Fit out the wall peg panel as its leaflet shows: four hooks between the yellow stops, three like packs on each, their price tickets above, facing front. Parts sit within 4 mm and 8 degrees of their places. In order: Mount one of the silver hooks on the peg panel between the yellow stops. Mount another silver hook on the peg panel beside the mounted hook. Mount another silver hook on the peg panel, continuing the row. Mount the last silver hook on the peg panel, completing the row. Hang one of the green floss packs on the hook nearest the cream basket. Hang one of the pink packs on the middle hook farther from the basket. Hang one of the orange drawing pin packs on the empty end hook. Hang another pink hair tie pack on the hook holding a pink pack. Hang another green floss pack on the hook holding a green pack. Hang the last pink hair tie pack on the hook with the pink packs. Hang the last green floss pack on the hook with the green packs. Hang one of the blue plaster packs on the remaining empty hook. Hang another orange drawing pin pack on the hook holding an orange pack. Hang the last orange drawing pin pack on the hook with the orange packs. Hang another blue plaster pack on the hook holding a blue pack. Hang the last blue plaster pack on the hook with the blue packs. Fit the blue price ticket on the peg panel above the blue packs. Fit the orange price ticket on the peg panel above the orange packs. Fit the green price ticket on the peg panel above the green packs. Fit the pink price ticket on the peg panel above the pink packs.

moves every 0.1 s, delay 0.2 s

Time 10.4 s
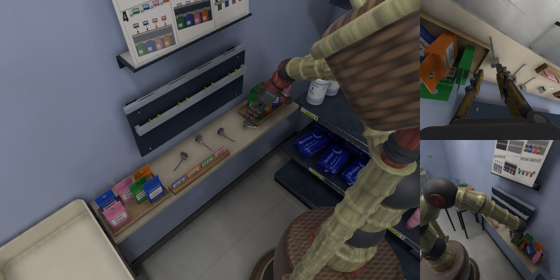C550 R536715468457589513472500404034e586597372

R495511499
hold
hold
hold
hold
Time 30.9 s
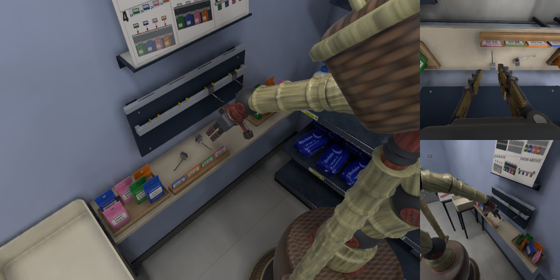C550 R498702431465587536429501430042e584587342

R479524516
R485521512
R490515508
R495506504
hold
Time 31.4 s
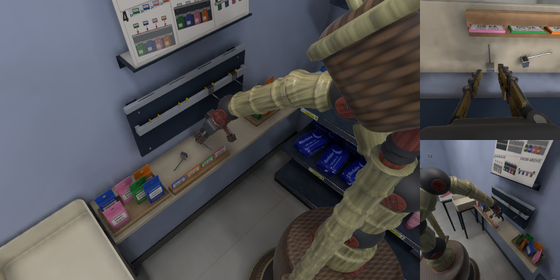C550 R486718440465587535429500429042e569594356

hold
R501498500500499500500
hold
R500501502
R498505503
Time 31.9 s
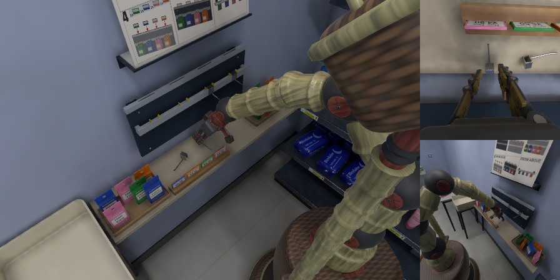C550 R484720441465587535430500429042e568595358

R496509504500500500476
R495509504
R497505503
R500501501
hold
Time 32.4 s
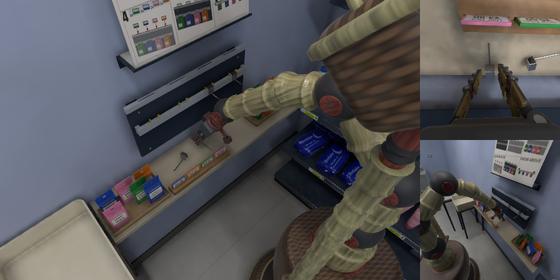C550 R482724444465587535430500429042e565597361

hold
hold
R501499499
hold
hold
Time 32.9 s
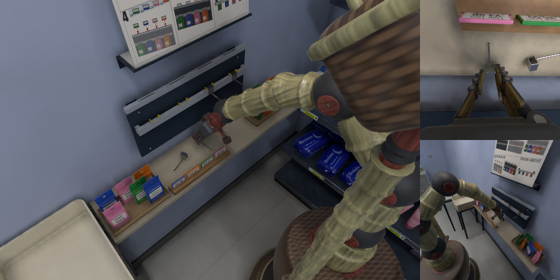C550 R482724444465587535430500429026e564597362

R502490497501500501500
R504480494502500502500
R507472489504500505500
R510471484506501507500
R511470482508501508500
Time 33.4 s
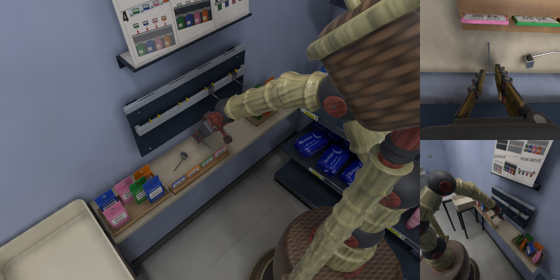C550 R483719442463585537430501429026e567596359

R510469482508501508500
R508465482507501508500e533501470
R506460482506501507500
R502454483505501506500
R498448486505501505500e527497479
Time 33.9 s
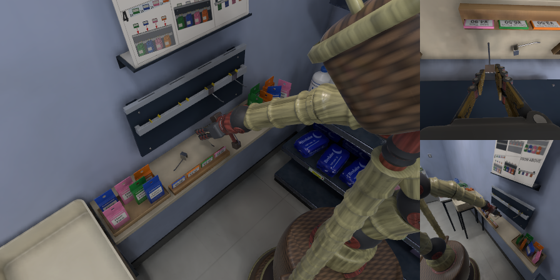C550 R486704433453574549429501430026e583593342

R496447489503501504500
R493447491502502503500
R492447492501502503500
R492445492502501503500
R493449493501501501500
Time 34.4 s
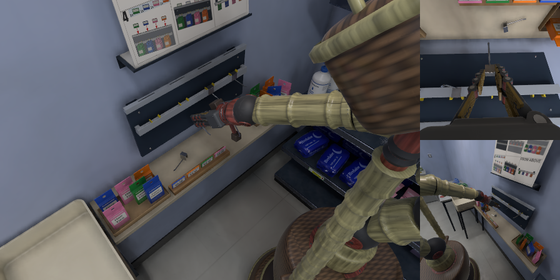C550 R484675426449565557426501432026e597591330

R494456495499501499500
R493470499496501497500
R493484503493501494500
R492494507491500492500
R492499508492500492500
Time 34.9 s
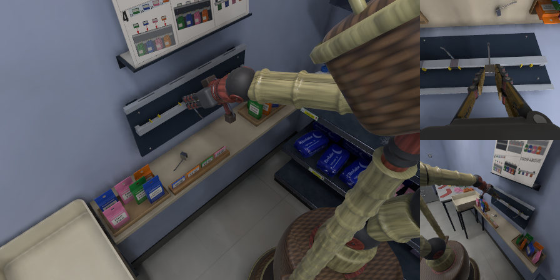C550 R480654424451568556425500434026e600587328

R491502510495500495500
R490503511498500498500
R494501507
R499499502
hold
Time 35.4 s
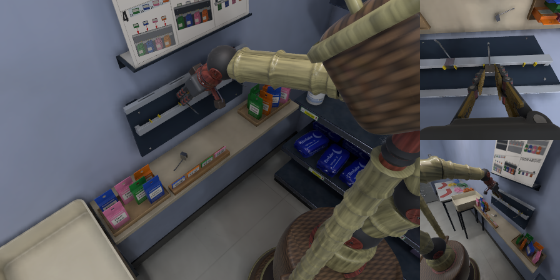C550 R474655430459578547425500434026e588585336

hold
hold
hold
R501503500500501500500
R500506500500501499500
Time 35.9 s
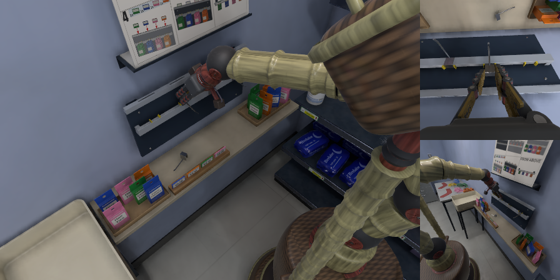C550 R474655430458577548425500434026e588585336

R499506502
R498503503500501499500
R499501502498501498500
R499500501496500496500
R499500502495500495500
